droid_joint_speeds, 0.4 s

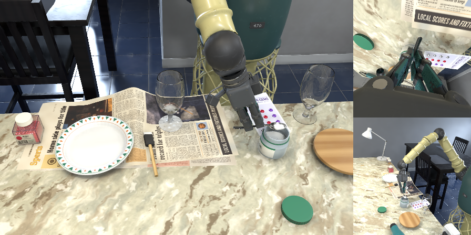R joints 145 16 12 96 7 -48 -90, 793 -162 1019, 5 42 -91, -100 8 -1, 7. Torso joints 548. Camera 1397 -401 1612, -73 5 -68, 6 100 1

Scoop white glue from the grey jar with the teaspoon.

[0.00, 0.00, 0.00, 0.00, 0.00, 0.00, 0.00, 1.00, 0.000]
